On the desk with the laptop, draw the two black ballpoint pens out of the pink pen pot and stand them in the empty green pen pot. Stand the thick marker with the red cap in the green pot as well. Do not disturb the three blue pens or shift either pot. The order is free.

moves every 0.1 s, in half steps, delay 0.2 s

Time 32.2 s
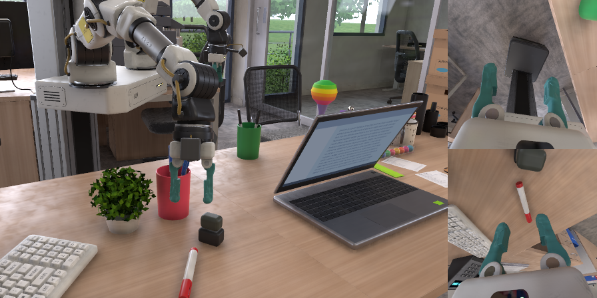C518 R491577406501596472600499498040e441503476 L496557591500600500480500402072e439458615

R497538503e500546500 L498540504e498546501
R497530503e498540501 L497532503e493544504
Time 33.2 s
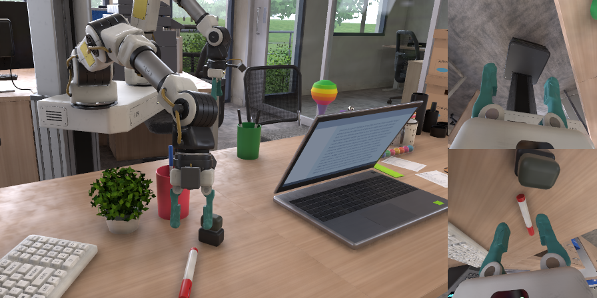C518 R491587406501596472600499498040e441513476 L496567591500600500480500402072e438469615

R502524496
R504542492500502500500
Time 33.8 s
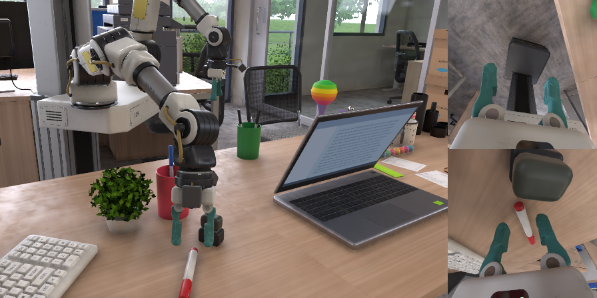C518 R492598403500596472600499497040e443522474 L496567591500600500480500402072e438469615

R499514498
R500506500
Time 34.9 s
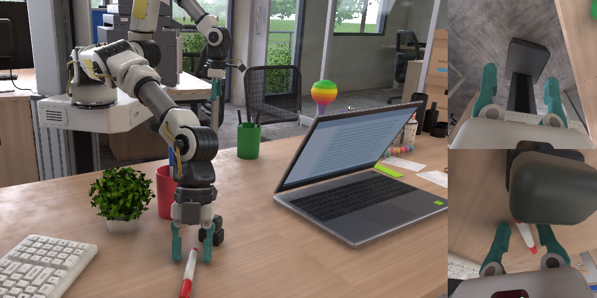C518 R492602403500596472600499497017e444526474 L496567591500600500480500402072e438469615

hold
hold
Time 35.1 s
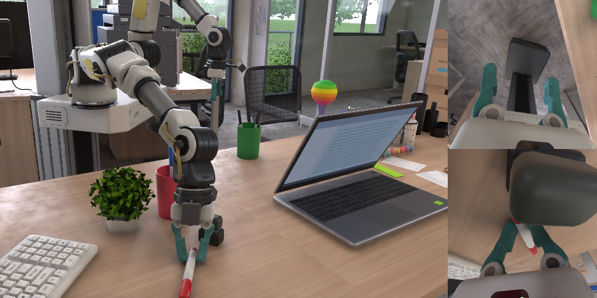C518 R492602403500596472600499497015e444526474 L496567591500600500480500402072e438469615

R500480503
R500458503
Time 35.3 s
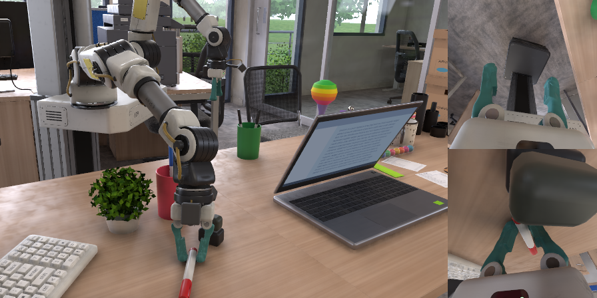C518 R492602403500596472600499497015e444526474 L496567591500600500480500402072e438469615

R498422501496502498500
R498398501490504495500
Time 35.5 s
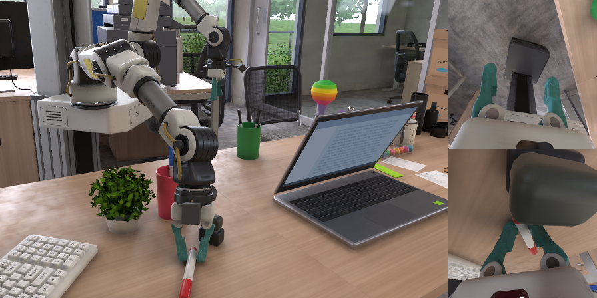C518 R492601403501596472600498497015e443524474 L496567591500600500480500402072e438469615

R501384504483508486500
R505380512475510477500
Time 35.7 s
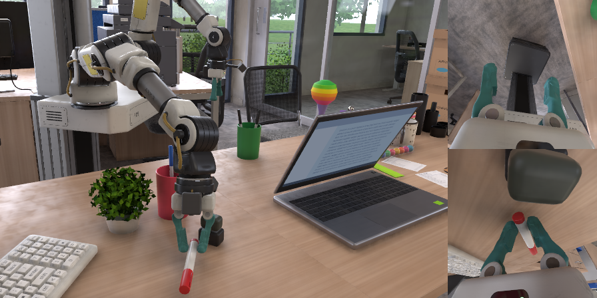C518 R493593403501595470600497496015e442516475 L496567591500600500480500402072e438469615

R510390528467510465500
R514404548463508453500
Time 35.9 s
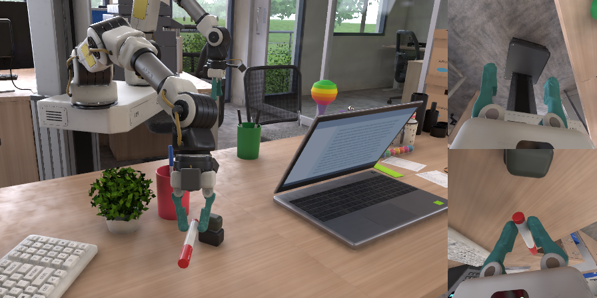C518 R493582403506593464599492494015e439505479 L496567591500600500480500402072e438469615

R520426564466504442500
R521446571475498437500
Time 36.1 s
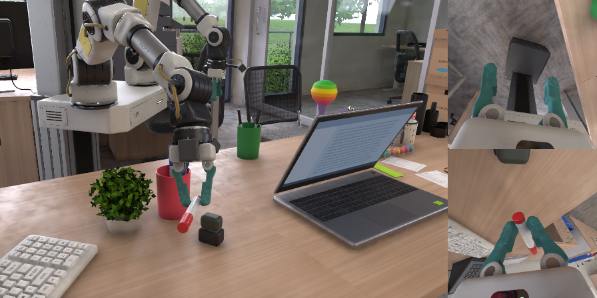C518 R494571406516586452597478492015e436493486 L496567591500600500480500402072e438469615

R522464576487490435500
R523470580494482434500
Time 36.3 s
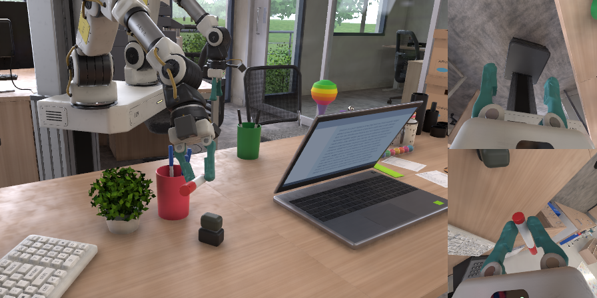C518 R496564412532575442591458495015e435484495 L496567591500600500480500402072e438469615

R523474580504476436500
R523478583511472438500
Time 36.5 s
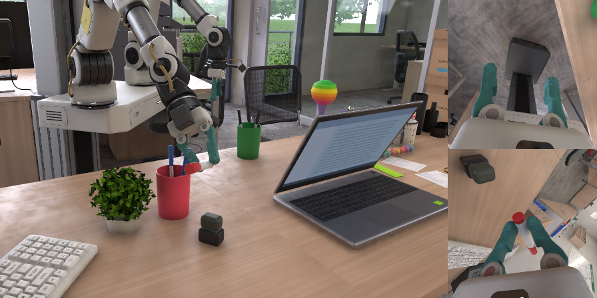C518 R499561419549564441580439501015e436480502 L496567591500600500480500402072e438469615

R523482583520466443500
R523486586527460448500e486504480
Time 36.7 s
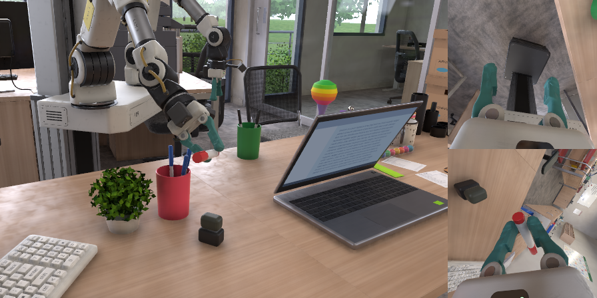C518 R501559427566552446565424506015e433479503 L496567591500600500480500402072e438469615

R523486588533454456500
R522488591537450463500
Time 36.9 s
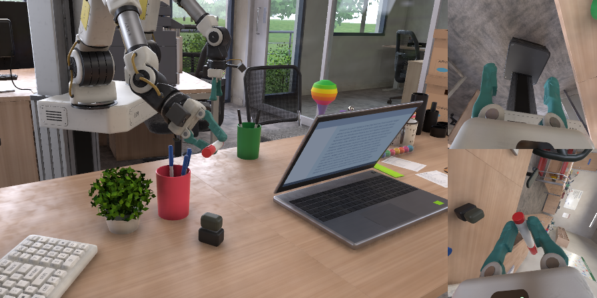C518 R503557435580542458549413506015e431479502 L496567591500600500480500402072e438469615

R521488590540448474500
R520488588543446479500
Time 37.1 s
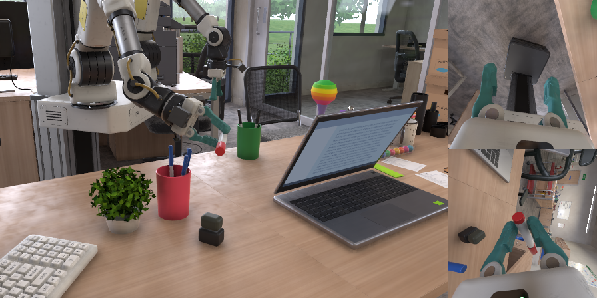C518 R506556444591533475535406503015e431479500 L496567591500600500480500402072e438469615

R517488588543446489500
R514490588546446498500
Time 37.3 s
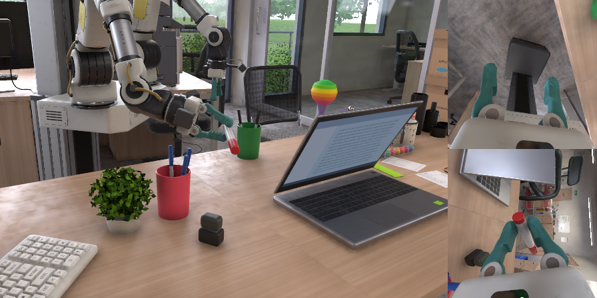C518 R508555453596527495527404495015e431481498 L496567591500600500480500402072e438469615

R514490588545446507500
R516490586542446512500
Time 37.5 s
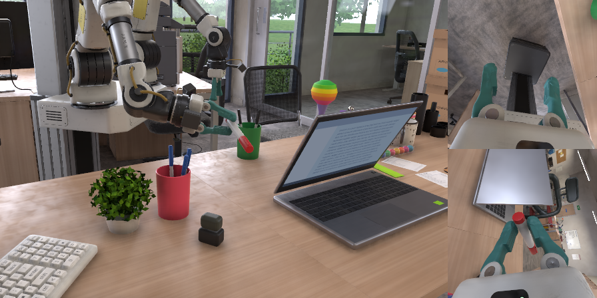C518 R510554461596523516526405485015e432482496 L496567591500600500480500402072e438469615

R516490586540446519500
R513490586539446525500
